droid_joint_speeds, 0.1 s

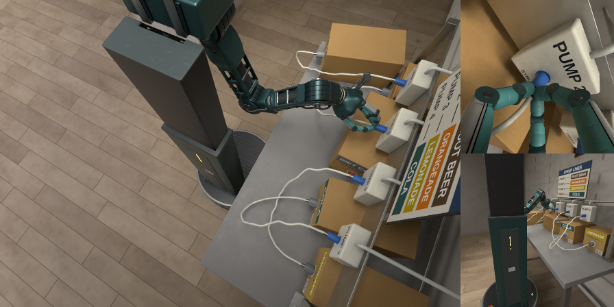R joints 87 13 124 33 -95 59, 157 -505 255, 0 -89 -46, -87 -23 44, 3, tips 0 -13 151, 4 2 148, -11 6 151. Torso joints 716. Base. Camera -337 -364 1028, 24 26 -94, 50 -86 -11

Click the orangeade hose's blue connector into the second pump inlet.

[0.01, 0.04, -0.06, 0.00, 0.01, -0.01, 0.96, 0.000, -0.043, 0.008, 0.033, 0.016, 0.019, -0.047, 0.026, 0.018, 0.000, 0.000, 0.000, 0.00]
